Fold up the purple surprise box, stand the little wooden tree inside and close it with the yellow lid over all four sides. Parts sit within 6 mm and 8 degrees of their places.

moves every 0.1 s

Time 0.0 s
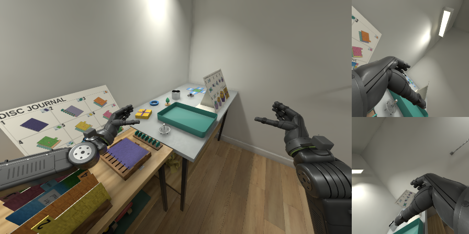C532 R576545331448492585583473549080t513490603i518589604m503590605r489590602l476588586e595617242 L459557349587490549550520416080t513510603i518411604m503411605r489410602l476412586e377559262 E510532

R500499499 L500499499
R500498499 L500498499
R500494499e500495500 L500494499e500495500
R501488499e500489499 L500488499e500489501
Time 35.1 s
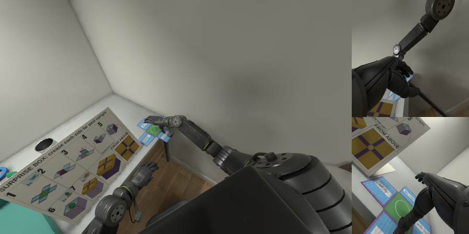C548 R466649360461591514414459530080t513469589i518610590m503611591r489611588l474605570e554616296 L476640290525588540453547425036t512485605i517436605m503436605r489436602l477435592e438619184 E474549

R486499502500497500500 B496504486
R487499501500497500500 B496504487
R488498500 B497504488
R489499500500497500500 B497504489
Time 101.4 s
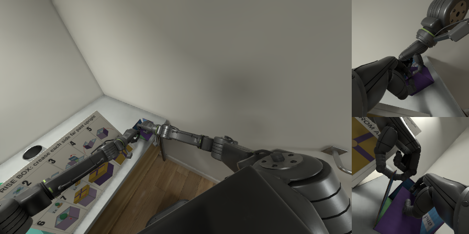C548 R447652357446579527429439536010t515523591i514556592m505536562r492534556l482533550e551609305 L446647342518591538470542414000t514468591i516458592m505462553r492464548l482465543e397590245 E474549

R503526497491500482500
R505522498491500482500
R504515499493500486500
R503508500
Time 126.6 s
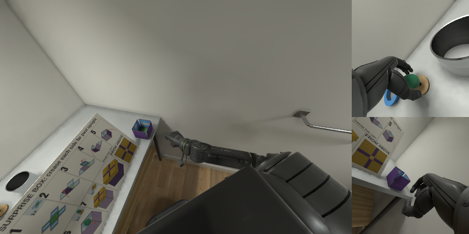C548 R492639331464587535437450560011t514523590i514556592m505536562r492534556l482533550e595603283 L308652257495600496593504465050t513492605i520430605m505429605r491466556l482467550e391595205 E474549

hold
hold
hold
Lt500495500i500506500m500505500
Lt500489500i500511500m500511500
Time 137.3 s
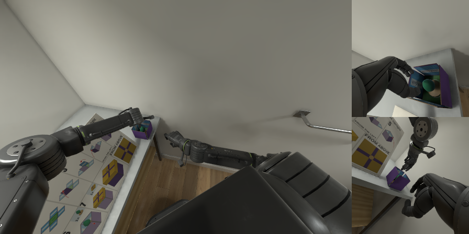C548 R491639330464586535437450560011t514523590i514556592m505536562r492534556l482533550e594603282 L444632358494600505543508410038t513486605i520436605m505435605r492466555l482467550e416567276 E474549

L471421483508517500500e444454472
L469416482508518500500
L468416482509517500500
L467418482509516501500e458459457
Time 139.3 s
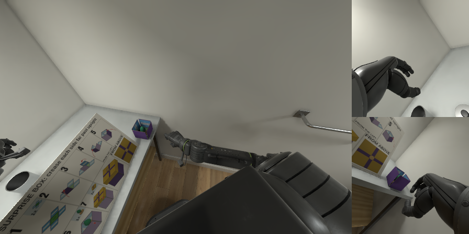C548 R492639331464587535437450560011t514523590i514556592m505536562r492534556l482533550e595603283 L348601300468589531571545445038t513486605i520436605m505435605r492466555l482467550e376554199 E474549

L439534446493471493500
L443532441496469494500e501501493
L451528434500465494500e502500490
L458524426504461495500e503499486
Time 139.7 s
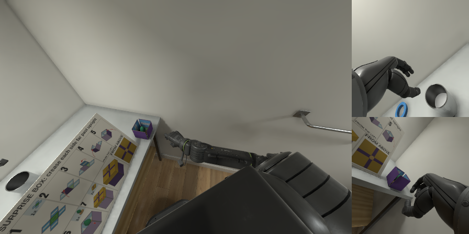C548 R492639331464587535437450560011t514523590i514556592m505536562r492534556l482533550e595603283 L326614277468594514591535477038t513486605i520436605m505435605r492466555l482467550e377554196 E474549

L465522420507458496500e504499483
L468520418509457497500
L470519417510456497500
L470519416510455497500
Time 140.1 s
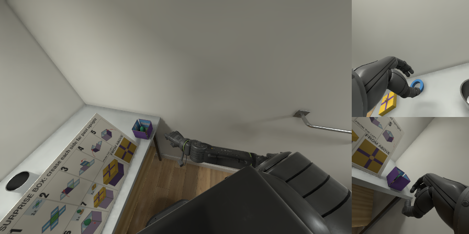C548 R492639331464587535437450560011t514523590i514556592m505536562r492534556l482533550e595603283 L315621249467594508591530528038t513486605i520436605m505435605r492466555l482467550e378554190 E474549

L470520416509455497500
L470519416509455497500
L471520416510458497500
L472521416510462498500
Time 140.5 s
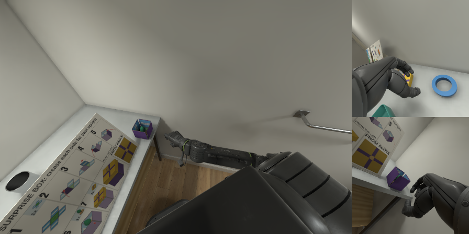C548 R492639331464587535437450560011t514523590i514556592m505536562r492534556l482533550e595603283 L306627224468595503570522568038t513486605i520436605m505435605r492466555l482467550e379555188 E474549

L475524416510469500500
L478528416510477502500
L482528421510484503500
L485526430508490503500
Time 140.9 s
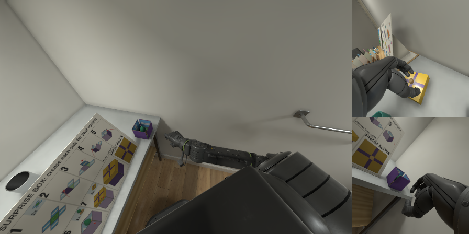C548 R492639331464587535437450560011t514523590i514556592m505536562r492534556l482533550e595603283 L297638193467594506545511589038t513486605i520436605m505435605r492466555l482467550e379557187 E474549

L490518448506494503500
L495509470
hold
L501500497500499501500
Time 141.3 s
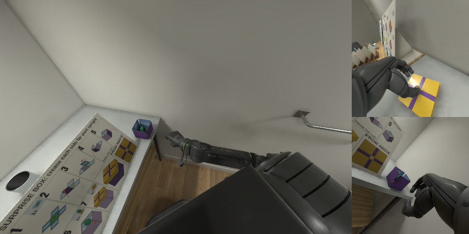C548 R492639331464587535437450560011t514523590i514556592m505536562r492534556l482533550e595603284 L295642183464593508541508591038t513486605i520436605m505435605r492466555l482467550e380559188 E474549

hold
hold
hold
L501504500t500497500i500503500m500503500
L501510500t500496500i500502500m500502500
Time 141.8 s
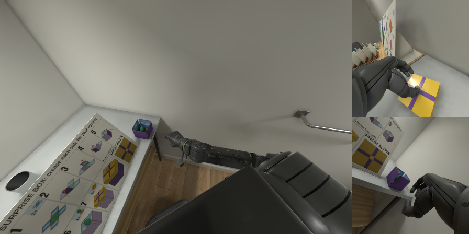C548 R492639331464587535437450560011t514523590i514556592m505536562r492534556l482533550e595603283 L294642183464593508541508591037t513486605i520436605m505436605r492466555l482467550e380560188 E474549

L502517501t500491499i500504500m500504499r500500498l501500499
L502521501t500498500i500501500m500501500r499500500l501500500e498516517
L502521500t500495499i500503499m500504499r500500499
L501517500500500500500t500502500i501500500m501501500r500500501l500500501
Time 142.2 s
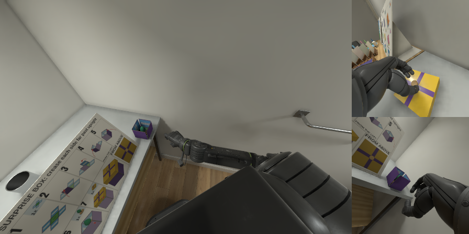C548 R492639331464587535437450560011t514523590i514556592m505536562r492534556l482533550e595603283 L295649184464593508541508591028t513480604i519439605m505439605r491466555l482467550e379564193 E474549

L501510500
hold
hold
hold
L502501500t500498500i499503500m500502500
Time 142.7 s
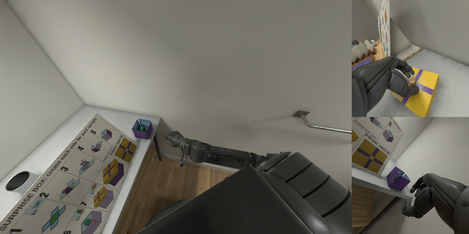C548 R492639331464587535437450560011t514523590i514556592m505536562r492534556l482533550e595603283 L294652184464593508541508591029t513481604i520439605m506440605r492466555l482467550e379567195 E474549

L503503500t500496500i499505500m500504500
Lt500496500i500505500m500504500
Lt500496500i500505500m500504500
Lt499496500i500505500m500504500
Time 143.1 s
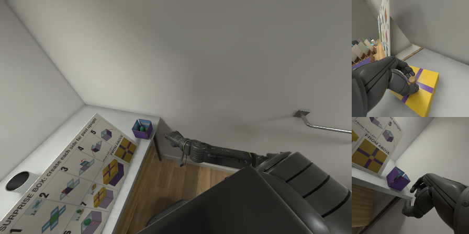C548 R492639331464587535437450560011t514523590i514556592m505536562r492534556l482533550e595603283 L295653184464593508541508591021t514478604i520445605m506444605r492466555l482467550e379568195 E474549

Lt499496500i500505500m500504500
Lt499496500i500506500m500505500
Lt499495500i500501500m500505500
Lt499495500m500505500
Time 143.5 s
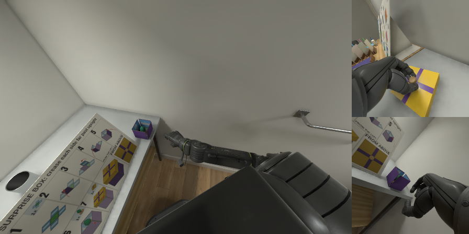C548 R492639331464587535437450560011t514523590i514556592m505536562r492534556l482533550e595603283 L295653184464593508541508591014t513475605i520449606m506448605r492466555l482467550e379568195 E474549

Lt499497499i499503499m499501500
L501498501t500493498i499506499m499502499r500500498l500500498
L501493501m499503498
L502483506t501493498m500504498r500500497
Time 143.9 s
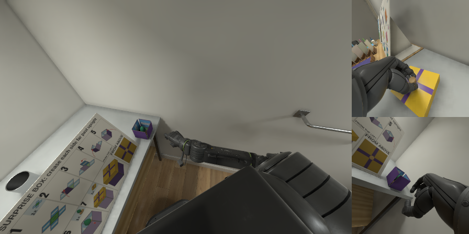C548 R492639331464587535437450560011t514523590i514556592m505536562r492534556l482533550e595603283 L295652184464593508541508591012t513474605i520450606m505449605r492466554l482467549e379567195 E474549

L503469514500498500500l501500498
L506458528
L509450541m500503499r500500498l501500498
L514452554500504500500
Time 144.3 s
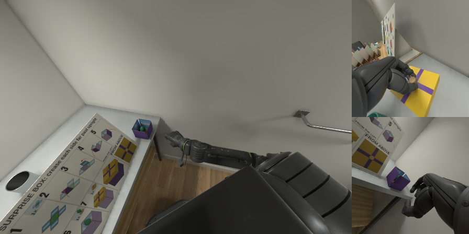C548 R492639331464587535437450560011t514523590i514556592m505536562r492534556l482533550e595603283 L297638194464593507539508592012t513474605i520450606m506449605r492466551l483467547e379558189 E474549

L518459563500510500500
L522469570500517500500
L524476575501521500500
L526480577501523500500r500499499l500499499
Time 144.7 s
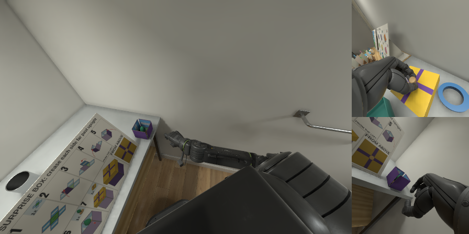C548 R492639331464587535437450560011t514523590i514556592m505536562r492534556l482533550e595603283 L304628218466593513556509583012t513474605i520450606m506449605r492466551l483467546e380554185 E474549

L527481578501523500500
L528481578501524500500
L528482578501524500500
L527482578501524500500
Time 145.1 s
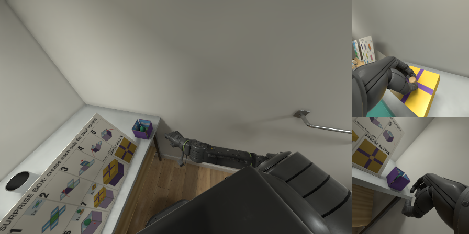C548 R492639331464587535437450560011t514523590i514556592m505536562r492534556l482533550e595603283 L312623242470593521574508567012t513474605i520450606m506449605r492466550l482466545e379554189 E474549

L527482578500524500500e493503526
L527482577500524500500e493501530
L527481577501523500500e494500532
L528481576501523500500e495501534
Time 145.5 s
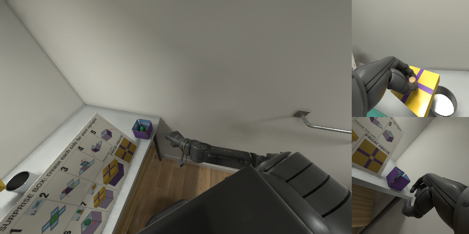C548 R492639331464587535437450560011t514523590i514556592m505536562r492534556l482533550e595603283 L322616272479593529591508541012t513474605i520450606m506449605r492466550l482466545e376555198 E474549

L530479574501523500500e496501535
L536476568500524500500e497497531
L543471560501525500500
L551466552501525500500
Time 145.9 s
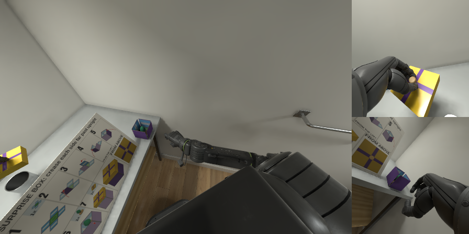C548 R492639331464587535437450560011t514523590i514556592m505536562r492534556l482533550e595603283 L333609293487593533598508517012t513474605i520450606m506449605r492466550l482466545e375554209 E474549

L557463545501525500500
L560461542501525500500
L561461541500526500500
L561460541500526500500
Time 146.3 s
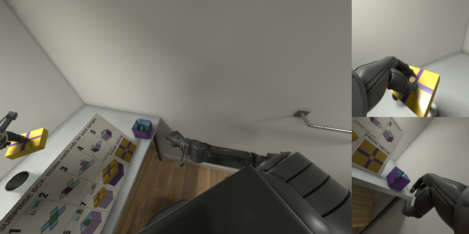C548 R492639331464587535437450560011t514523590i514556592m505536562r492534556l482533550e595603283 L355594310498593536598508484012t513474605i520450606m506449605r492466550l482466545e375551213 E474549

L562460541500526500500e501488525
L562460541500525500500e503486528
L562460540500525499500e505484533
L564464540500524499500e506486534
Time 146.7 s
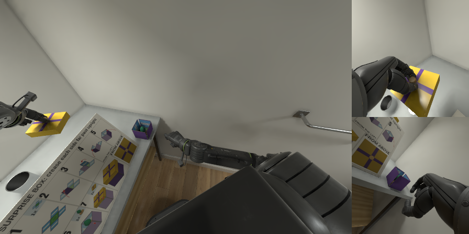C548 R492639331464587535437450560011t514523590i514556592m505536562r492534556l482533550e595603283 L376582325509593535589508455012t513474605i520450606m506449605r492466550l482466545e376547223 E474549

L566470539501523499500e509487538
L569479537501520500500
L572489535501517500500
L575495534500514500500
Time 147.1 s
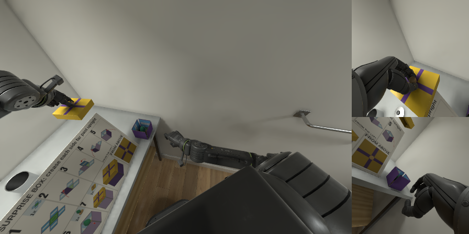C548 R492639331464587535437450560011t514523590i514556592m505536562r492534556l482533550e595603283 L400575338517593532576509436012t513474605i520450606m506449605r492466550l482466545e380543236 E474549

L577499533500513500500e523496550
L576503532500512500500e526498549
L572508530501512500500e528500546
L563521526501509499500
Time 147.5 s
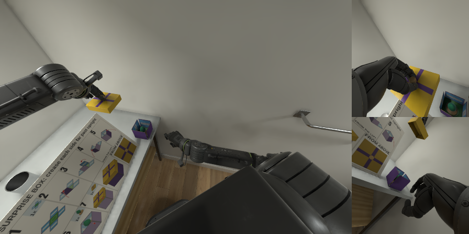C548 R492639331464587535437450560011t514523590i514556592m505536562r492534556l482533550e595603283 L423576348520593530568508427012t513474605i520450606m506449605r492466550l482466545e388543253 E474549

L552538521501506499500
L540556517
L531569513e521537522
L526577510e522538520
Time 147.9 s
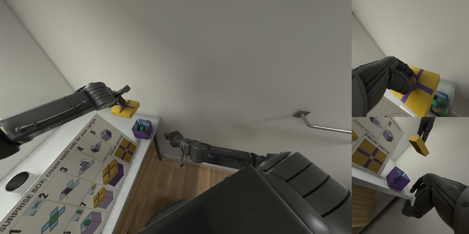C548 R492639331464587535437450560011t514523590i514556592m505536562r492534556l482533550e595603283 L439593355522593529564508423012t513474605i520450606m506449605r492466550l482466545e396551264 E474549

L524579509
L522575508500499500500
L519566507
L513549505
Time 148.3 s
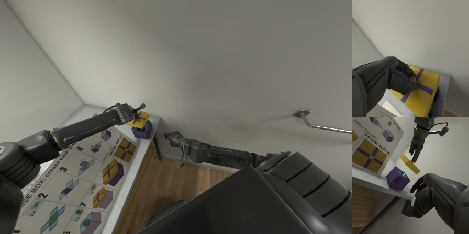C548 R492639330464587535437450560011t514523590i514556592m505536562r492534556l482533550e595603283 L447618358522593528564508424012t513474605i520450606m506449605r492466550l482466545e405564270 E474549

L507529501501499500500
L501512499
Lt502494499m500502500
hold
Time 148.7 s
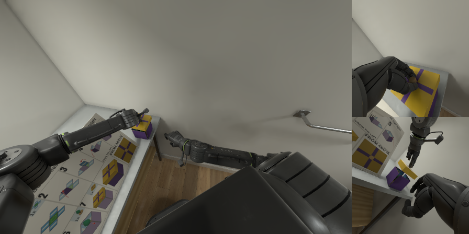C548 R492639330464587535437450560011t514523590i514556592m505536562r492534556l482533550e595603283 L449625359522593529565508424012t513475605i520450606m506449605r492466550l482466545e408569271 E474549

hold
Lr500500501
Ll500500501
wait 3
L498499498e500496501
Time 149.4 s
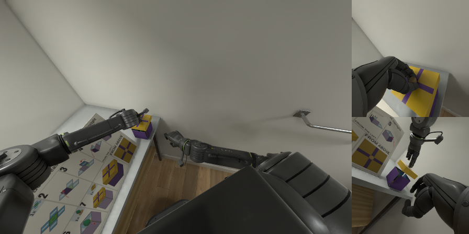C548 R492639330464587535437450560011t514523590i514556592m505536562r492534556l482533550e595603283 L449625359522593529565508424012t514475605i520450606m506449606r492466551l482466546e407569270 E474549

hold
hold
Lt500493498
hold
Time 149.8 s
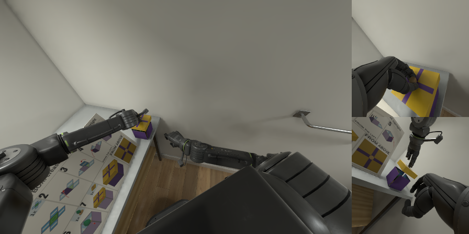C548 R492639331464586535437450560011t514523590i514556592m505536562r492534556l482533550e595603283 L448626359522593529565508424012t514475605i520450606m506449606r492466551l482466546e407569271 E474549

Lr500500499
L499500500499500500500l500500499
L492502508494499498500
L486505515489499495500
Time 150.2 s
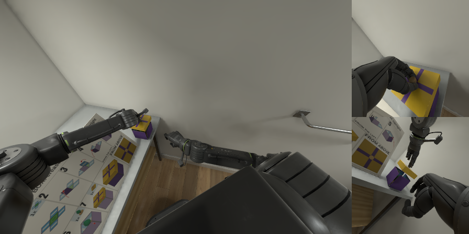C548 R492639330464587535437450560011t514523590i514556592m505536562r492534556l482533550e595603283 L448626359522593528565508424012t513474605i520450606m506449606r492466550l482466546e408568271 E474549

L486507515487499494500
L491509510489499493500
L496508504493500495500
L500508499t501493498i499505498m499503498
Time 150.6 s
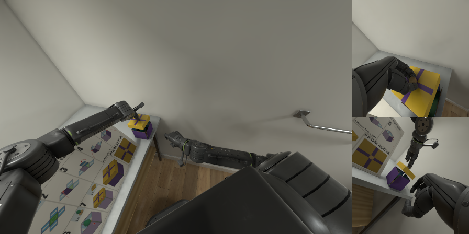C548 R492639330464587535437450560011t514523590i514556592m505536562r492534556l482533550e595603282 L444629364529595514566491425012t513474605i520450606m506449606r492466550l482466545e412568274 E474549

L505504492t501494499
L510502486501500501500i500504499
L510501485503500503500t501494499m500502500l500500501
L508502488507500505500r500500501e496500498
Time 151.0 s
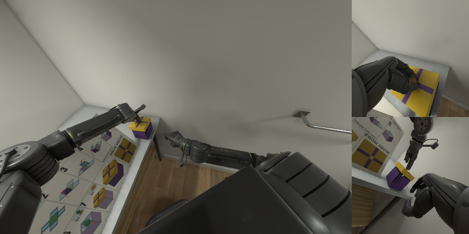C548 R492639330464587535437450560011t514523590i514556592m505536562r492534556l482533550e595603282 L447631361529595515565492425012t513475605i520451606m505449605r492466550l482466545e411569273 E474549

L505505492510500507500e497505496
L504508493512500507500e498508496
L502511495510500506500
L500513498
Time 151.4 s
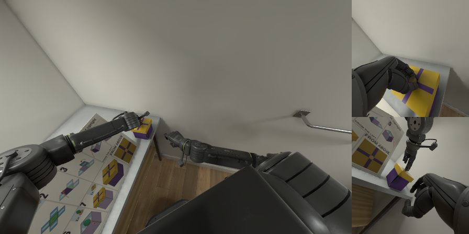C548 R492639330464587535437450560011t514523590i514556592m505536562r492534556l482533550e595603283 L448633359521594526566506425012t513475605i521451606m505449606r492466551l482466546e410571271 E474549

L499513501503500502500
L498511502
L498508501
L499505500
